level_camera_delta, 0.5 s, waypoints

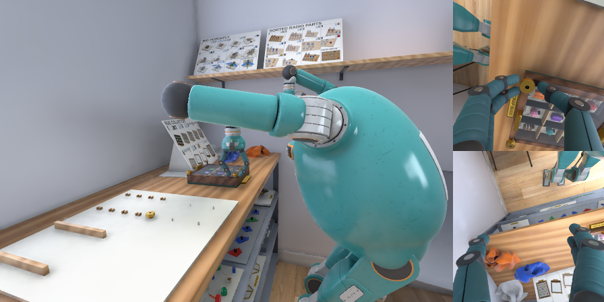R 323 54 1183, 0 100 0, -52 0 -86, 126, tips 0 -75 146, 12 74 147, -12 74 147. L 25 237 851, 2 100 2, -99 2 15, 29, tips 0 24 145, 12 -23 146, -12 -22 147. Base. Camera 299, -1 17 98, 100 3 0

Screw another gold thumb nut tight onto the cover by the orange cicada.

R500500500500500500500 L500500498500412500499t500500500i500501500m500500500 B500500500
